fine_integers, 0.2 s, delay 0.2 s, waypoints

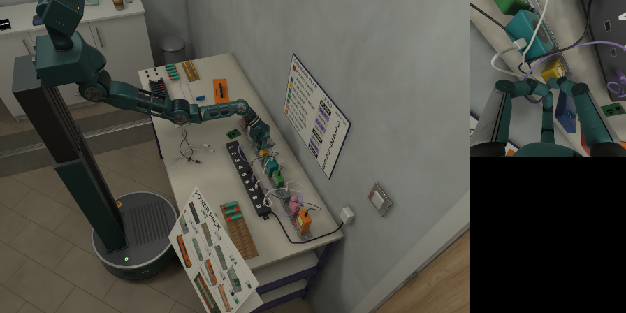R 726 -198 101, 28 -6 -96, -47 86 -19, 2, tips 0 -7 135, 9 5 153, -9 5 137. Base. Camera 221 -1145 1298, 22 60 -77, 94 -34 1
72577,-19814,10053,-7361,27850,-1949,203,0,-704,13546,918,530,15294,-893,516,13738,0,0,0

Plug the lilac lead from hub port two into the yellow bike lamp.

72649,-19804,9510,-7328,27828,-1914,0,0,352,12654,-32,17,14761,693,-434,12272,0,0,-3
